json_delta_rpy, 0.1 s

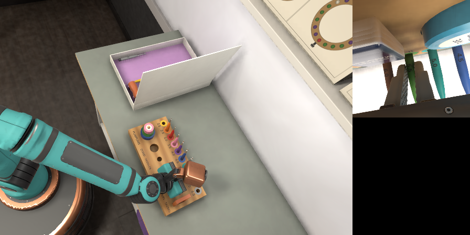R 558 -468 843, 84 -21 -49, 24 97 0, 12. Camera 230 -516 1743, 43 25 -87, 74 -64 18

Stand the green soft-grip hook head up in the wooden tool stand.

{"arm": {"position": {"x": -0.2, "y": -0.7, "z": 0.1}, "grip": 0.18}}
